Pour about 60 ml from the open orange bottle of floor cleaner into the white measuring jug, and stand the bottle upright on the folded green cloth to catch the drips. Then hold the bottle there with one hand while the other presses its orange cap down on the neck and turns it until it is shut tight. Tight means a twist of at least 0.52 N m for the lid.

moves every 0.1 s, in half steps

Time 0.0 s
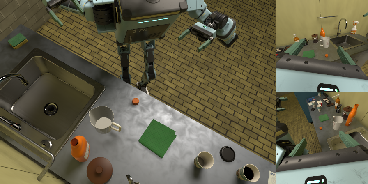C564 R440686428564550442435495424110e393723502 L574696408426510433437528573110e659749469

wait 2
R500498497
R501494492498500501500
R501488483497498503500
R503484476497498503500e491476487
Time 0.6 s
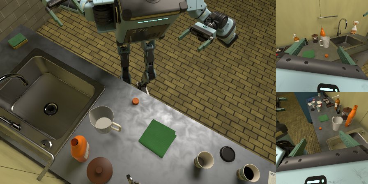C564 R440685427564550441435493424110e392722500 L574696408426510433437528573110e659749469

R506482471495498504500e492470488
R508478467494496505500e489468478
R508474458493494504500e486466469
R509474450493494504500e487462467
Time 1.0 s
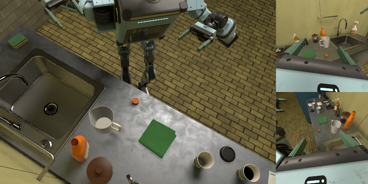C564 R442680419564550441438488422110e390714495 L575696408426510433437528573110e659749469

R512474444493494504500e487460461
R517472440491494502500e488462452
R520474432491492502500e488462447
R522476425490492501500e490464440
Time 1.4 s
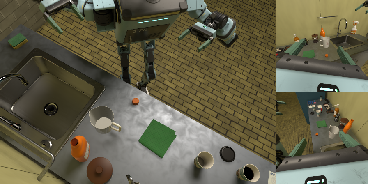C564 R446674406566548442443483420110e387705485 L574696408426510433437528573110e659749469

R525478419489492499500e492470436
R528484417487490498500e495476430
R529490411489490496500e496482426
R529494406489492494500e499486423
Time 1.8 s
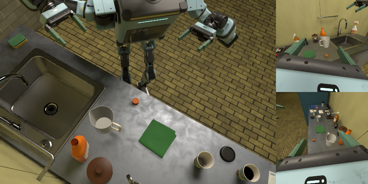C564 R452671388571542444449477417110e386700469 L574696408426510433437528573110e659749469

R529502403491494489500e501498422
R526512403491494489500e504510422
R524520402491496487500e506520425
R519530401492498485500e509526428
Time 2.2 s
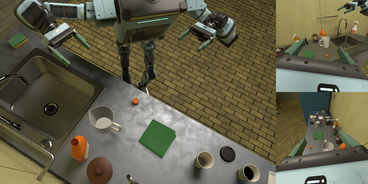C564 R458673366577533445451476416110e387702451 L574696408426510433437528573110e659749469

R514536403494500484500e511530437
R508548403494504484500
R503556407495506483500
R496564410495508483500e516554457
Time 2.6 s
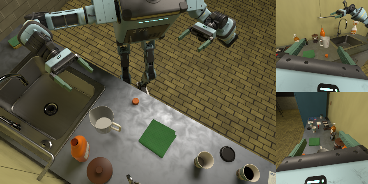C564 R461683345579521443447479418110e390711438 L574696408426510433437528573110e659749469

R489576417498512483500e514556467
R481584424502514485500e514562474
R476588430501516486500e515564481
R472594437502518487500e515564490
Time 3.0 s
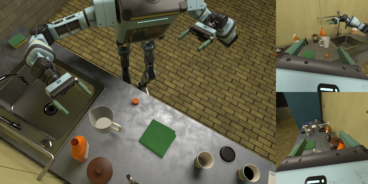C564 R457701328575511435437486424110e394724431 L574696408426510433437528573110e659749469

R468596448504518489500e513560497
R466596458503518492500e513556502
R463596466505518493500e512552508
R464590473505518493500e512548511
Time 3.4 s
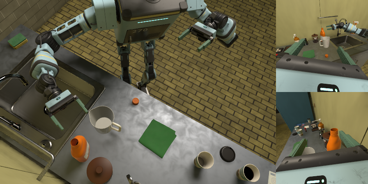C564 R450721318567508426426494433110e397737431 L574696408426510433437528573110e659749469

R466586479506516495500e511544512
R466578485505514496500
R471566491504514499500
R475556495504512499500
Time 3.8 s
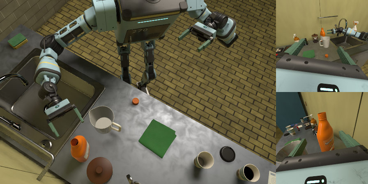C564 R443737315559509420420498440110e399746434 L574696408426510433437528573110e659749469

R480544499504508499500
R486532499502506499500
R493516498500504500500
hold
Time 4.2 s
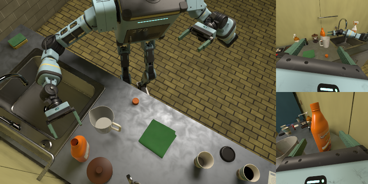C564 R440746314554510417416500445110e399749436 L574696408426510433437528573110e659749469

R500500500
hold
hold
R507512496
R518524490
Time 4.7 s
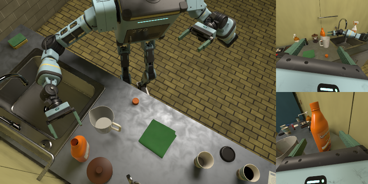C564 R440747314554510417416500445110e400749436 L574696408426510433437528573110e659749469

R527534476
R534536463
R534530454
R532524451
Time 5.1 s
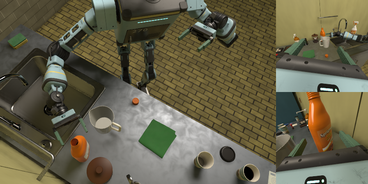C564 R447754306554510417416500445110e407754429 L574696408426510433437528573110e659749469

R529520454
R527518458
R525516459
R525516459
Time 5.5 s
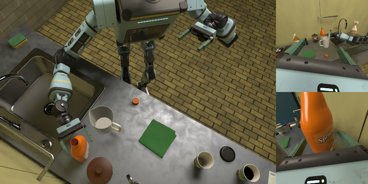C564 R454758297555510417416500445110e416758419 L574696408426510433437528573110e659749469

R521512466
R514510474
R507506486
hold
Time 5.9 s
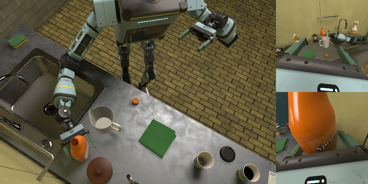C564 R457760291554510417416500445110e422758414 L574696408426510433437528573110e659749469

hold
R500500500502500499460
R500500500502500499460
R500500500500500500460
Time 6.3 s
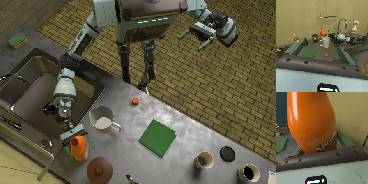C564 R457760291554510417416501445088e422758414 L574696408426510433437528573110e659749469

R500500500500500500460
R501500502500500500460
R501500502500500500490
R500500500500500500490
